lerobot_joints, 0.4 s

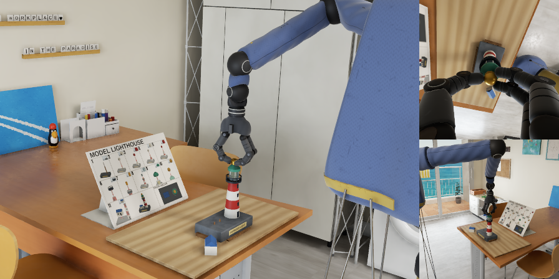R joints 104 32 -124 110 -61 2 -32, 707 -162 258, 0 1 -100, -96 -29 0, 18, tips 0 -21 159, 15 20 160, -15 19 160. Torso joints 858. Base. Camera -431 1226 834, 65 -71 -26, -73 -68 4
{"j1.pos": 103.8, "j2.pos": 32.2, "j3.pos": -123.8, "j4.pos": 109.6, "j5.pos": -61.1, "j6.pos": 2.5, "j7.pos": -32.4, "grip.pos": 12, "thumb_x.pos": 0.0, "thumb_y.pos": -21.4, "thumb_z.pos": 159.1, "index_x.pos": 15.2, "index_y.pos": 19.6, "index_z.pos": 160.0, "middle_x.pos": -15.2, "middle_y.pos": 18.9, "middle_z.pos": 160.0, "t1.pos": 858.1, "forward.pos": 0.0, "left.pos": 0.0, "turn_left.pos": 0.0}

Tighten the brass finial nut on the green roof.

{"j1.pos": 104.0, "j2.pos": 32.0, "j3.pos": -124.5, "j4.pos": 109.6, "j5.pos": -60.3, "j6.pos": 2.3, "j7.pos": -42.7, "grip.pos": 5, "thumb_x.pos": 0.0, "thumb_y.pos": -14.3, "thumb_z.pos": 154.8, "index_x.pos": 15.2, "index_y.pos": 12.5, "index_z.pos": 157.0, "middle_x.pos": -15.2, "middle_y.pos": 11.9, "middle_z.pos": 157.2, "t1.pos": 859.2, "forward.pos": 0.0, "left.pos": 0.0, "turn_left.pos": 0.0}
